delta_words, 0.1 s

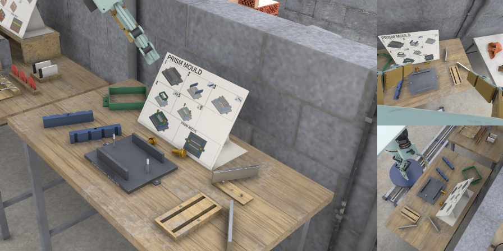R -99 453 1136, 50 86 15, 36 -5 -93, 176. Base. Camera 912, 3 52 85, 100 -5 0

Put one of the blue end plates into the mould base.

R up 1 tipaway 0 open 1 B500500500
